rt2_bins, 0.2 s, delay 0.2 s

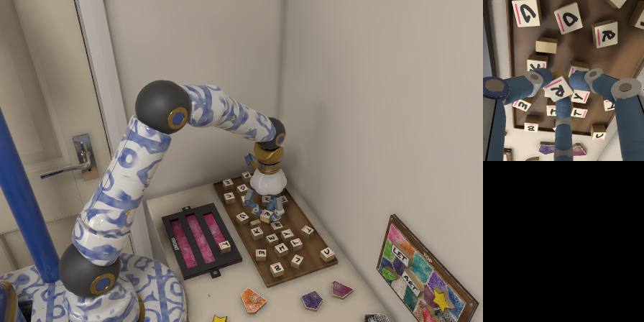R 484 210 78, 1 0 -100, 98 -22 1, 24, tips 0 -22 147, 14 8 144, -19 11 147. Camera 203 -620 934, 19 76 -62, 97 -25 -1

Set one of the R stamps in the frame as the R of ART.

0 93 127 123 128 129 183 240 128 128 128 128 128 128 128 128 128
